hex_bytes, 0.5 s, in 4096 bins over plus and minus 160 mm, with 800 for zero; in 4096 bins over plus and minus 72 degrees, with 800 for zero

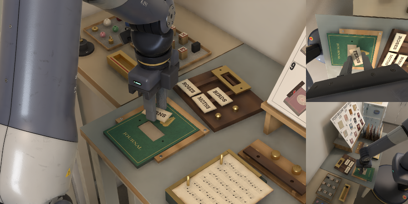R -21 630 707, 0 100 0, 55 0 84, 29. Camera 686, -3 65 76, 100 4 0

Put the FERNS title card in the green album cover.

80E73E8E780280D9D5C62
